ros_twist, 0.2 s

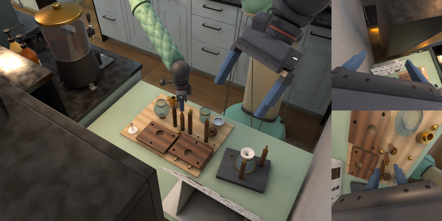R 746 -126 188, 0 0 -100, -80 -61 0, 38. L 1131 296 773, 56 -20 -81, -40 -91 -6, 110. Camera 1534 449 1164, -53 -46 -72, -60 80 -7

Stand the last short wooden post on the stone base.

right_twist: {linear: {x: 0.000, y: 0.000, z: -0.074}, angular: {x: 0.00, y: 0.00, z: 0.00}}
right_gripper: {position: 0.038}
left_twist: {linear: {x: -0.004, y: -0.001, z: 0.003}, angular: {x: 0.00, y: 0.00, z: 0.00}}
left_gripper: {position: 0.110}
